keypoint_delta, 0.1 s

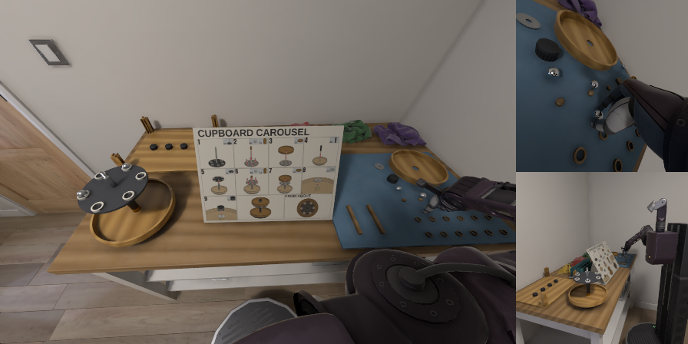R 567 505 302, 0 100 0, 83 0 56, 7, tips 12 24 104, 13 51 105, 5 37 60, -9 34 53, -18 32 48. Base. Head -26 47. Camera 528, 0 73 68, 100 0 0

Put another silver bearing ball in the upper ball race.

R499494501505499504492499496t501510497i501491497m500500497r500500498l501500498 B500500500
